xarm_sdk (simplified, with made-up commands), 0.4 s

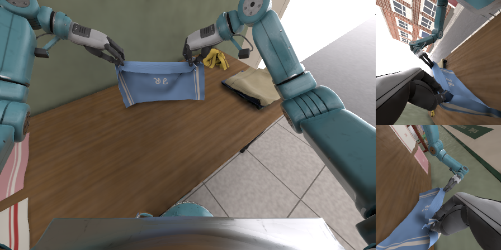R 624 -16 1033, 38 22 -90, -8 98 21, 0, tips 14 36 125, 21 49 125, 4 52 127. L 629 258 1033, 38 -24 -90, 11 97 -21, 0, tips 17 -45 121, 21 -60 126, 4 -54 125. Base. Head 0 55. Camera 170 0 1278, 57 0 -82, 0 -100 0
right.set_servo_cartesian([623.6, -16.2, 1033.4, 167.1, 22.7, 179.4])
right.set_gripper_position(0)
right.move_thumb(14.0, 36.0, 125.2)
right.move_index(21.1, 49.1, 125.1)
right.move_middle(4.4, 51.6, 126.9)
left.set_servo_cartesian([628.7, 258.0, 1033.1, -166.9, 23.0, 178.8])
left.set_gripper_position(0)
left.move_thumb(17.5, -44.8, 121.5)
left.move_index(21.0, -59.9, 126.2)
left.move_middle(4.4, -54.3, 124.8)
base.move(0.0, 0.0, 0.0)
head.move(-0.1, 55.0)

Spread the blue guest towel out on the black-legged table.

right.set_servo_cartesian([592.0, -15.6, 1011.4, 168.7, 18.6, 179.6])
right.move_thumb(20.0, 77.7, 103.2)
right.move_index(18.1, 25.0, 111.4)
right.move_middle(5.1, 35.3, 117.7)
left.set_servo_cartesian([597.3, 258.3, 1011.6, -168.4, 19.0, 178.9])
left.move_thumb(19.9, -72.5, 105.4)
left.move_index(19.5, -31.8, 112.2)
left.move_middle(4.7, -43.1, 118.7)
base.move(-0.1, 0.0, 0.0)
